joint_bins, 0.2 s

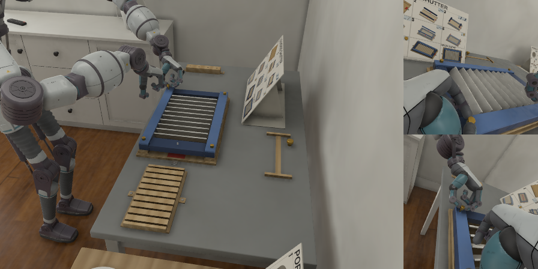R joints 67 38 -77 107 60 -54 5, 602 24 924, 0 -1 -100, 47 88 -1, 29, tips 24 24 134, 24 93 136, 9 55 93. L joints 61 61 -86 95 -34 14 156, 628 197 867, -11 -77 -63, -99 16 -2, 1, tips 25 -42 134, 27 -71 136, 9 -56 79. Torso joints 556. Base. Camera 1044 -1325 1736, -13 80 -59, 99 17 0

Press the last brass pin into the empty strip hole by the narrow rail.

128 128 128 128 128 128 128 63 128 128 128 128 128 128 128 128 128 126 127 129 126 131 128 123 1 128 128 128 128 128 128 128 128 128 128 128 128 128
